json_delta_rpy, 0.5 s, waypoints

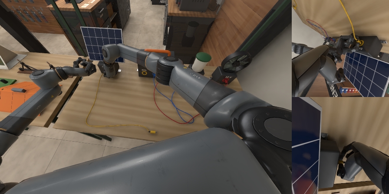R 696 140 43, 59 63 -50, -51 -19 -84, 1, tips 15 34 107, 25 58 109, 6 45 63, -14 43 56. L 655 187 176, 85 -51 15, 41 81 42, 11, tips 17 -27 108, 26 -66 109, 6 -44 75, -13 -40 67. Base. Head -14 58. Camera 116 -17 545, 51 -13 -85, -24 -97 0

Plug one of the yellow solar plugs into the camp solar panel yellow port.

{"right": {"position": {"x": 0.4, "y": 0.4, "z": -0.6}, "rotation": {"roll": 0.0, "pitch": 0.1, "yaw": 0.0}, "grip": 0.13, "thumb": {"thumb_x": 2.1, "thumb_y": -6.8, "thumb_z": 0.0}, "index": {"index_x": 1.2, "index_y": 7.5, "index_z": 0.0}, "middle": {"middle_x": 0.0, "middle_y": -0.1, "middle_z": 8.4}, "ring": {"ring_x": 0.1, "ring_y": -2.0, "ring_z": 7.3}}, "left": {"position": {"x": 0.4, "y": 0.2, "z": -0.3}, "rotation": {"roll": -0.1, "pitch": -0.1, "yaw": 0.0}, "thumb": {"thumb_x": -0.6, "thumb_y": 0.2, "thumb_z": -0.1}, "index": {"index_x": -0.3, "index_y": -0.2, "index_z": 0.1}, "middle": {"middle_x": 0.0, "middle_y": 0.0, "middle_z": 0.1}, "ring": {"ring_x": 0.0, "ring_y": 0.0, "ring_z": 0.1}}}
